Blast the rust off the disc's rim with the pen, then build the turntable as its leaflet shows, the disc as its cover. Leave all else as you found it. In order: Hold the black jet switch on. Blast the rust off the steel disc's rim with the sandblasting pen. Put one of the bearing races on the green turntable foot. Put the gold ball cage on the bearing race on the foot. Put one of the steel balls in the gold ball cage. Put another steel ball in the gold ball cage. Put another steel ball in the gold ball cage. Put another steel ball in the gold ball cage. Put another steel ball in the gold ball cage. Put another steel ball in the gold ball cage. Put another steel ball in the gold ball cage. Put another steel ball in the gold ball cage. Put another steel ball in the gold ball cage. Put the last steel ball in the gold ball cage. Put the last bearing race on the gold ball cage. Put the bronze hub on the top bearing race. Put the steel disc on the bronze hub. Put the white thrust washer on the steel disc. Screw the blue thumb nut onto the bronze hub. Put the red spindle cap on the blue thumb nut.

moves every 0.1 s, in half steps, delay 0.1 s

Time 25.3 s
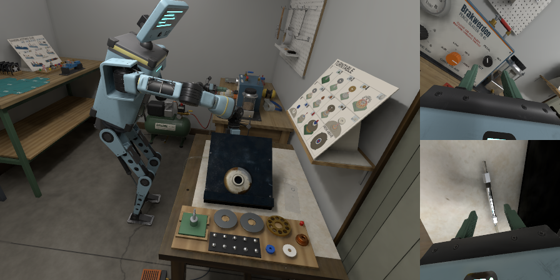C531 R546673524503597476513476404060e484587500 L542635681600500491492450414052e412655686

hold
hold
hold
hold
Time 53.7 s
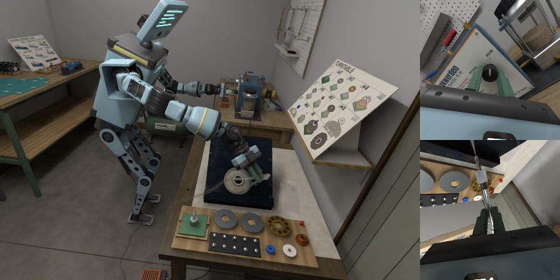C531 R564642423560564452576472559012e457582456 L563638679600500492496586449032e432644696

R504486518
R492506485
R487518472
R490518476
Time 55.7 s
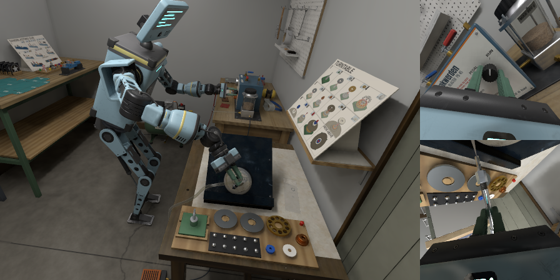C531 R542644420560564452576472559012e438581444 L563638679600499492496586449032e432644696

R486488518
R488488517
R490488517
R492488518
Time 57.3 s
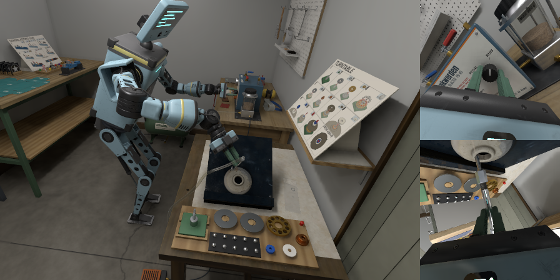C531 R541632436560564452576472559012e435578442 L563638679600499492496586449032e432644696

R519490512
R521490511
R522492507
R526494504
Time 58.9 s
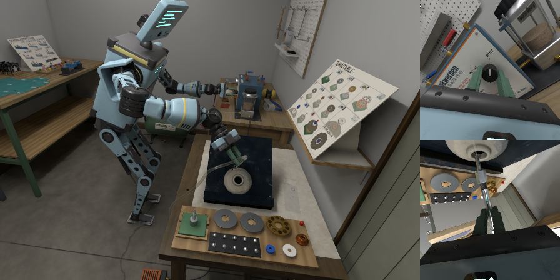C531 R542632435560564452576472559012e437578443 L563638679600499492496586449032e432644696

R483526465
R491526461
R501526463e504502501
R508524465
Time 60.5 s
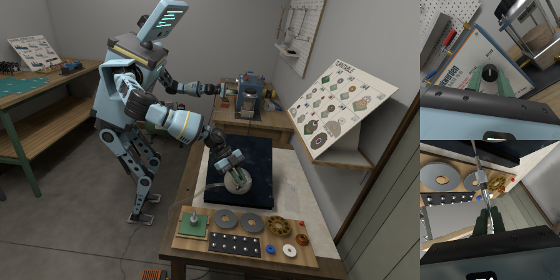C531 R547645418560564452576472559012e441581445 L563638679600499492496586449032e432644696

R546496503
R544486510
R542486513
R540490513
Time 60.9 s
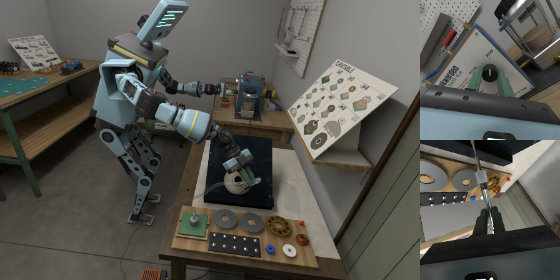C531 R555644419560564452576472559012e449582450 L563638679600499492496586449032e432644696

R536488520
R529480528e525486521
R523472538
R516470539 L500502498494500501500
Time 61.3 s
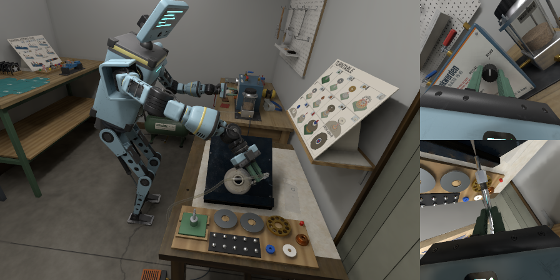C531 R563640424560564452576472559012e456581455 L563638679600500492496586449032e432644696

R508482525 L500502498458500504500
R504494507 L500500498417500507500
L500500500398500510500
L500500500393500509500
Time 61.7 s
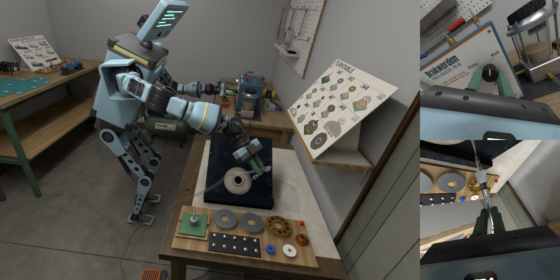C531 R565637428560564452576472559012e458579457 L563638679600500492493560420032e432645694

L500500500393500509500
L502500500393500509500
L502500500393500509500
L500500500401500509500
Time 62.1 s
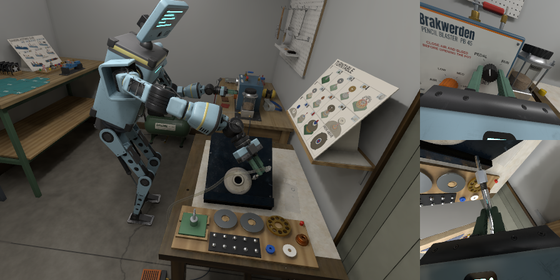C531 R565637428560564452576472559012e458579457 L563638679600500491491495401032e432649688

L500500500439500504500
L500500500478500501500
hold
hold
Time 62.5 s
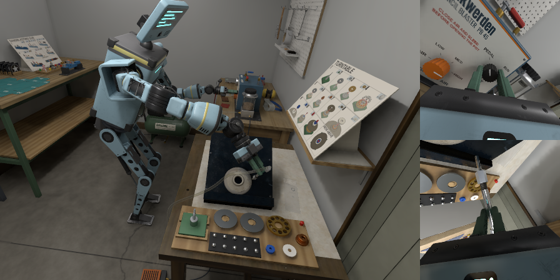C531 R565637428560564452576472559012e458579457 L563638679600500491492449414032e432652684

R502486493
R503472487502502500500
R502466493510510500500
R500474508520516499500
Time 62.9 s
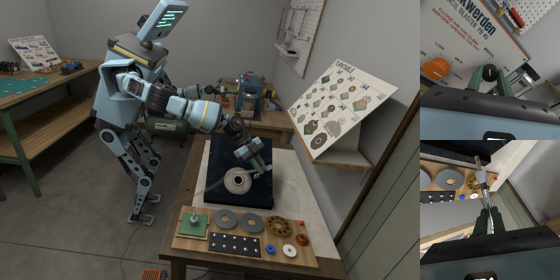C531 R565633427560564452577471557012e458578457 L563638679600500491492449414032e432652684

R500484525524520498500
R498492533526524498500
R497496538528524497500
R497498538528524497500
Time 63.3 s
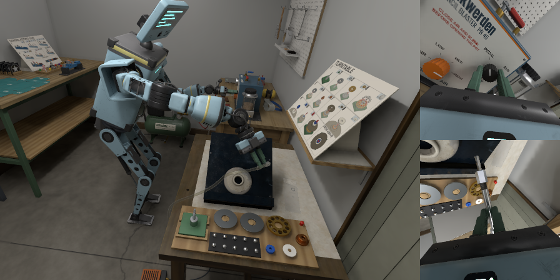C531 R565630431554571455583462541012e459576458 L563638679600499491492449414032e432652684

R497498538528524497500
R495498538528524497500
R494498536526522498500
R496498534524520498500
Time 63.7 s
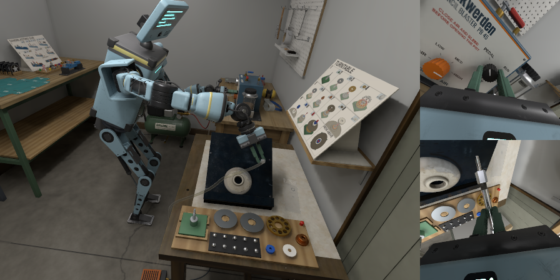C531 R564630440548580464588454513012e461576460 L563638679600499491492449414032e432652684

R498498525518516498500e508490506
R500498516510510498500e503494503
R500498508506504499500e500500500
hold
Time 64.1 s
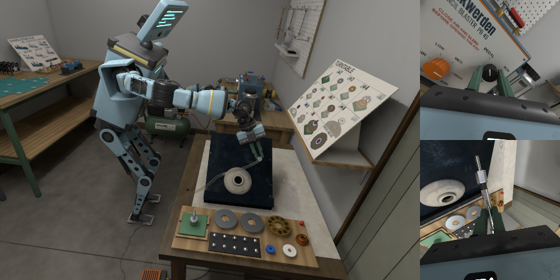C531 R564629445545583468588452498012e462575461 L563638679600499491492449414032e432652684

hold
hold
R500498500
hold
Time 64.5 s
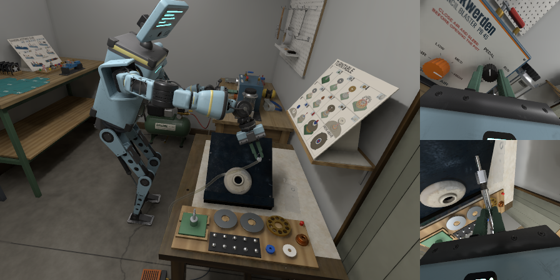C531 R563629445545584469588452498012e462575461 L563638679600499491492449414032e432652684

hold
hold
hold
R498496499494496501500
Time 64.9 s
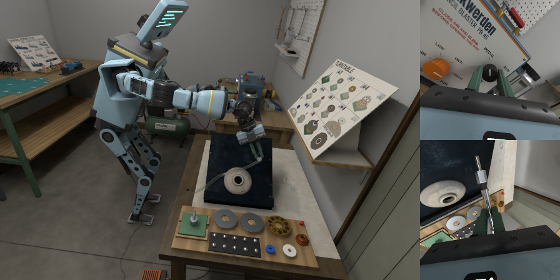C531 R563629445545584469588452498012e462575461 L563638679600499491492449414032e432652684

R493494496490492500500
R486492491484486502500
R481490488478480503500
R481488488474478502500
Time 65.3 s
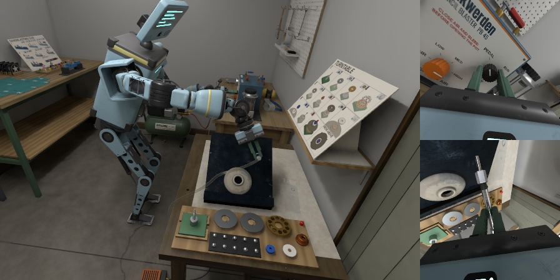C531 R562628444546582466588453506012e460574459 L563638679600499491492449414032e432652684

R481486488474478502500
R481486488474478504500
R480486486474478504500e477488483
R481486488474478502500
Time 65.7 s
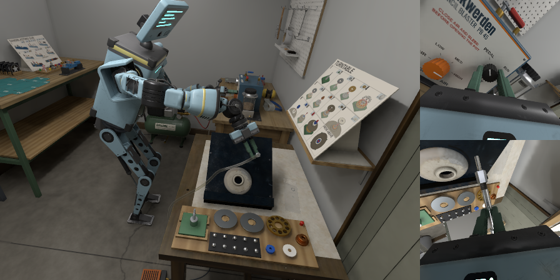C531 R557625441552575458585459531012e454573454 L563638679600499491492449414032e432652684

R481486490474478502500
R481490490474478504500
R482494494476480504500
R483512506480486503500
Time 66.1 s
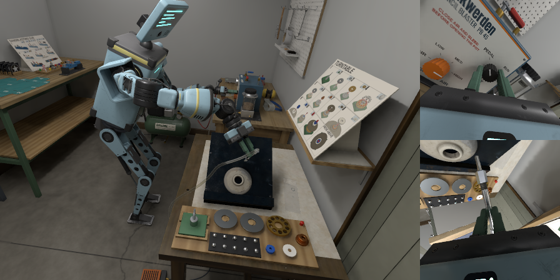C531 R553623439557567453579468552012e448571450 L563638679600499491492449414032e432652684

R485528516488490501500
R490528519
R495520514498498500500
R498510509
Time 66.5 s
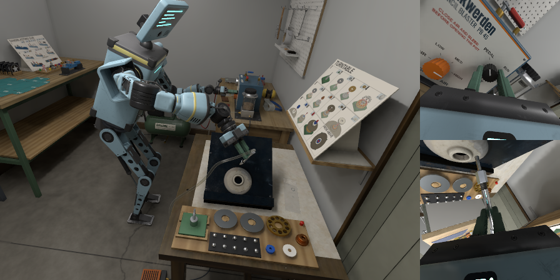C531 R550628442560564452576473559012e445573448 L563638679600499491492449414032e432652684

hold
R500500500
hold
hold
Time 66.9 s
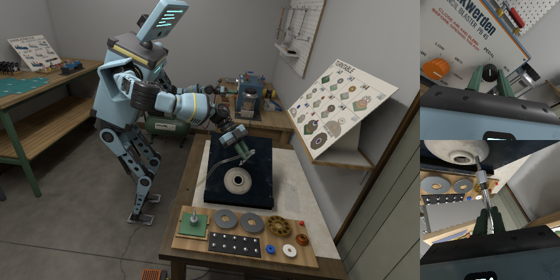C531 R550629442560564451576473559012e446574448 L563638679600499491492449414032e432652684

hold
hold
hold
hold
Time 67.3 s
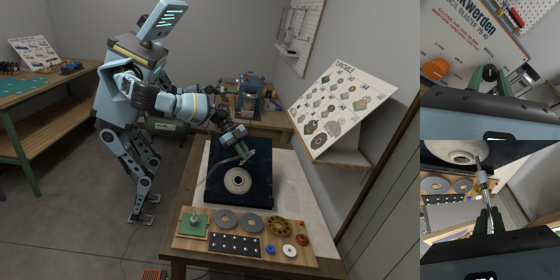C531 R550629442560564451576473559012e446574448 L563638679600499491492449414032e432652684

hold
L500502500
R500498500500502500500 L500502500508500500500
L500502500544500496500
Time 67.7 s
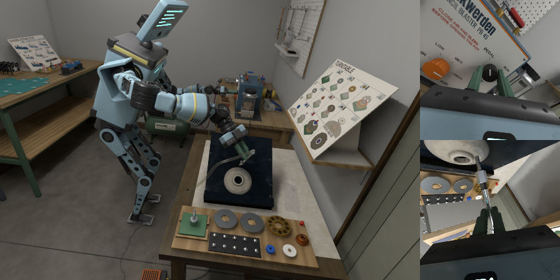C531 R550629442560564451576473559012e446574448 L563638679600499491492450414032e432652684

L500502500583500493500
L500502500601500492500
L500502500605500491500
L500502500605500491500
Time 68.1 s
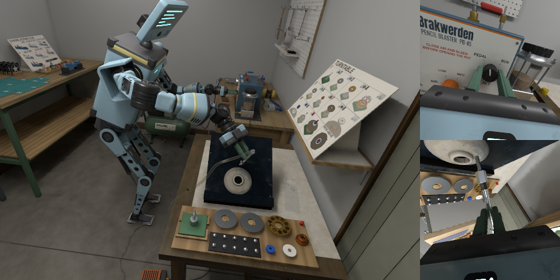C531 R550629442559564451577473558012e446573448 L563638679600499491491498400032e432649688

L500502500605500491500
L500504500605500491500
L500504498597500491500
L500504498561500496500
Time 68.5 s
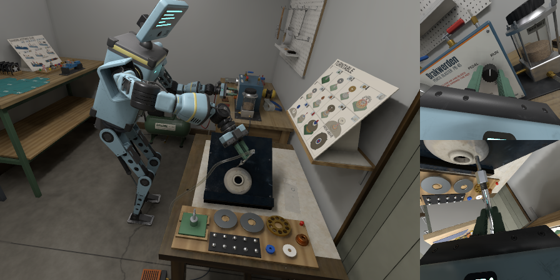C531 R550629442559564451577473558012e446573448 L563638679600499491494569428032e432645694

R498500500 L500504498522500499500
R490500500
R481502498
R477504497
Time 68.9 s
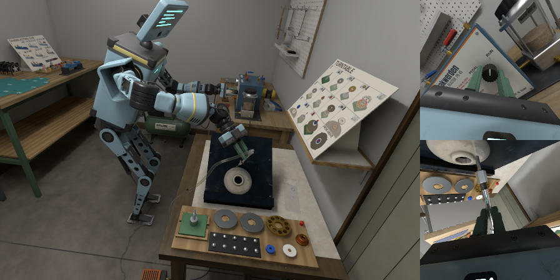C531 R549629442559564451577473558012e445574448 L563638679600499491496586448032e432644696

R478504495
R478504493
R480506493
R482506492
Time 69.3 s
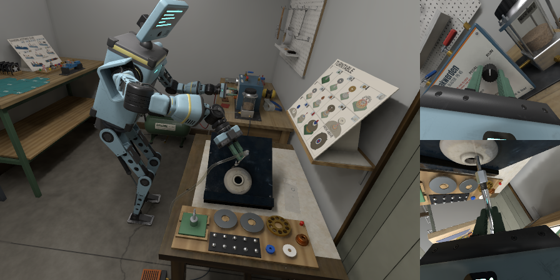C531 R544630441559564451577473558012e441575445 L563638679600499491496586449032e432644696

R484508492
R483508490
R483510488
R485510487
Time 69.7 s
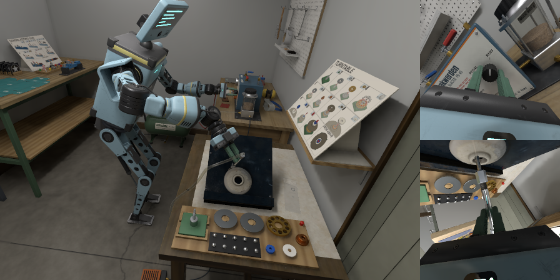C531 R540631439559564451577473558012e437576444 L563638679600499491496586449032e432644696

R487510487
R488510486
R490512484
R490512484
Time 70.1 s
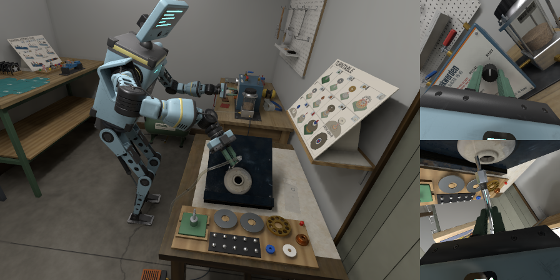C531 R537634436559564451577473558012e434577442 L563638679600499491496586449032e432644696

R492512483
R494510485
R496510482
R496512484
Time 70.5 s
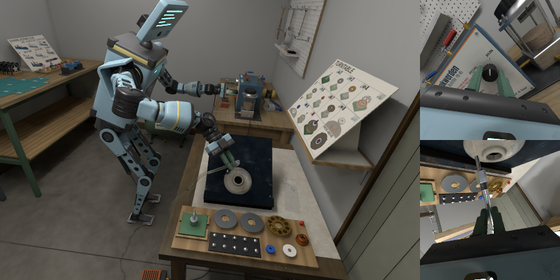C531 R536636433559564451577473558012e432578441 L563638679600499491496586450032e432644696

R498512484
R500512484
R500512482
R502512483
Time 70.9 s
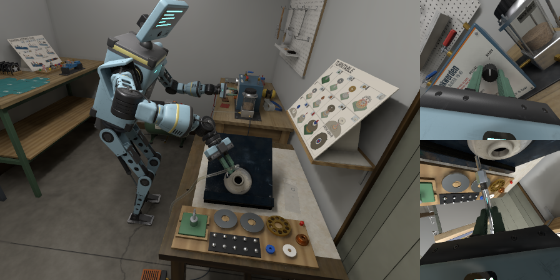C531 R535639429559564451577473558012e431579441 L563638679600499491496586450032e432644696

R505510485
R506510484
R506512484
R508512484
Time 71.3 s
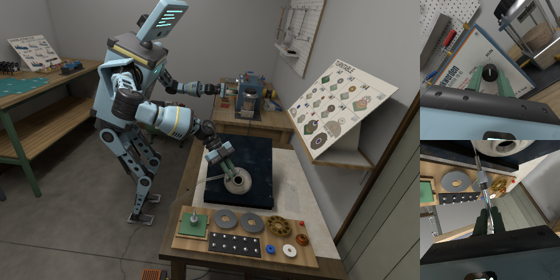C531 R536641425559564451577473558012e431580441 L563638679600499491496587450032e432644696

R509510486
R511508485
R513510485
R513510487
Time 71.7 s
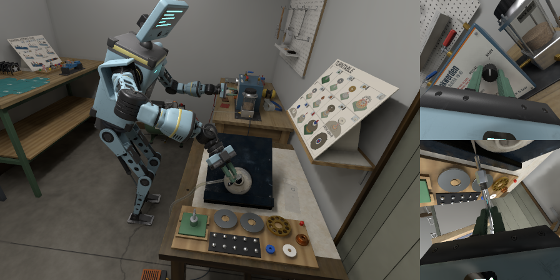C531 R538644422559564451577473558012e434580442 L563638679600499491496587450032e432644696

R514508488
R516506490
R518506490
R518506490
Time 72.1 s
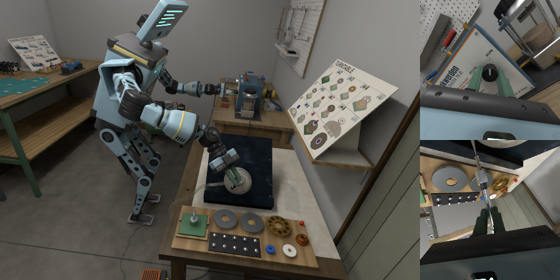C531 R542645419559564451577473558012e437581443 L563638679600499491496587450032e432644696

R519504491
R519504491
R519504493
R519504495
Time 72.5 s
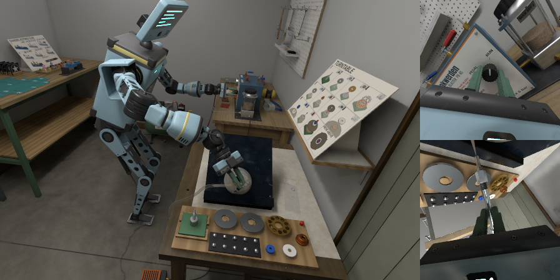C531 R546647417559564451577473558012e441582445 L563638679600499491496587450032e432644696

R519502495
R522500497
R522500497
R523500501
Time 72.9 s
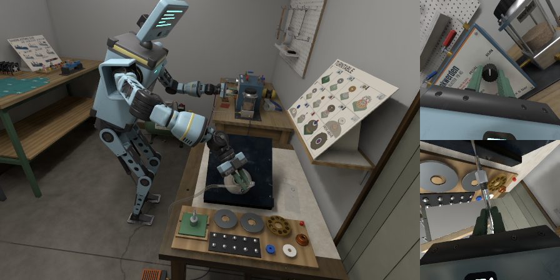C531 R550647416559564451577473558012e445582448 L563638679600499491496587450032e432644696

R521500501
R521496503
R521496503
R524496505
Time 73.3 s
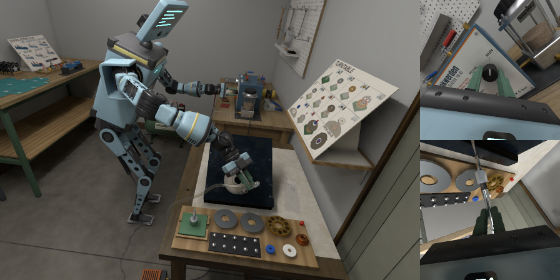C531 R555646417560564451577473558012e450583451 L563638679600499491496587450032e432644696

R522496505
R520492507
R521492509
R521492511
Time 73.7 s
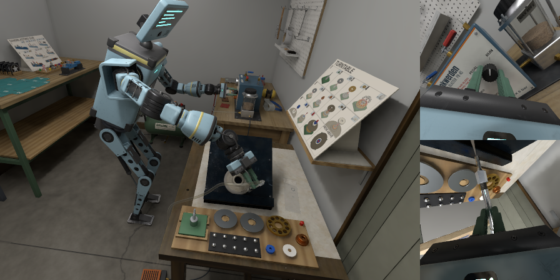C531 R559645418559564451577473558012e454583454 L563638679600499491496587451032e432644696

R519492510
R517490510
R515490513
R514488515
